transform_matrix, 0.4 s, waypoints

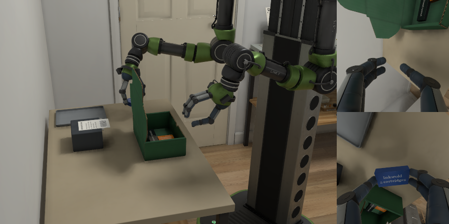R 419 -392 87, 5 14 -99, -96 -25 -8, 65, tips 0 -41 145, 12 41 146, -12 41 147. L 501 74 203, 75 -33 -57, -52 24 -82, 30, tips 0 24 145, 12 -23 146, -12 -23 146. Base. Camera 1262 920 754, -56 -71 -42, -79 62 0
right matrix: 0.261 -0.964 0.050 0.419 -0.957 -0.252 0.142 -0.392 -0.124 -0.084 -0.989 0.087; gripper: 0.065; thumb: 0.000 -0.041 0.145; index: 0.012 0.041 0.146; middle: -0.012 0.041 0.147
left matrix: -0.410 -0.523 0.748 0.501 -0.912 0.238 -0.333 0.074 -0.004 -0.819 -0.574 0.203; gripper: 0.030; thumb: 0.000 0.024 0.145; index: 0.012 -0.023 0.146; middle: -0.012 -0.023 0.146
base: 0.000 0.000 0.000

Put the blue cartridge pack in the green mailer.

right matrix: 0.686 -0.727 -0.030 0.389 -0.722 -0.684 0.104 -0.261 -0.096 -0.050 -0.994 0.109; gripper: 0.050; thumb: 0.000 -0.032 0.144; index: 0.012 0.034 0.146; middle: -0.012 0.033 0.146
left matrix: -0.410 -0.523 0.747 0.501 -0.912 0.239 -0.333 0.074 -0.004 -0.818 -0.575 0.203; thumb: 0.000 0.024 0.146
